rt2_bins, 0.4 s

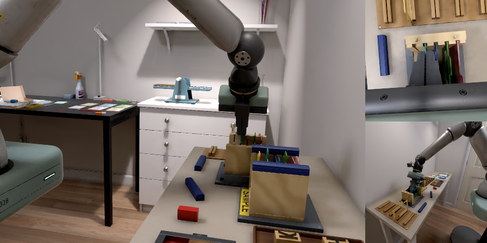R 559 310 113, 1 50 -87, 100 -1 0, 0. Base. Camera 571 -494 286, -20 96 -19, 98 21 3

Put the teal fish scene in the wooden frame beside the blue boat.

0 128 128 126 128 128 128 254 128 128 128
